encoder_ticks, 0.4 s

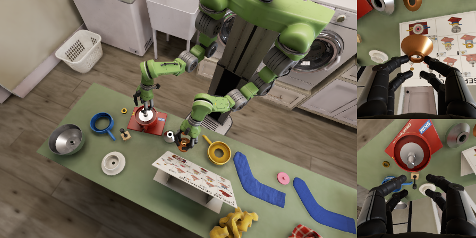R joints 6 -9 87 47 48 -135 -34, 577 -258 245, 32 -8 -95, 22 98 -1, 40, tips 18 -28 147, 18 28 147, -18 27 146, -18 -28 146. L joints -21 6 60 66 36 -131 -26, 618 53 261, 50 2 -86, -4 100 0, 28, tips 18 21 147, 18 -23 147, -18 -15 145, -18 15 145. Torso joints 777. Base. Camera 846 170 1080, -36 -24 -90, -61 79 3
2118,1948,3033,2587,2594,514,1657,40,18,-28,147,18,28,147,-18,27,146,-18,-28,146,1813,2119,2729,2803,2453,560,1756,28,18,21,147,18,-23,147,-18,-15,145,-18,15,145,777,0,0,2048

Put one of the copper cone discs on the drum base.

2119,1948,3033,2587,2594,515,1656,41,18,-28,147,18,29,146,-18,28,146,-18,-28,147,1813,2119,2729,2802,2452,559,1756,13,18,15,145,18,-14,144,-18,-14,145,-18,15,145,777,-10,-80,2074
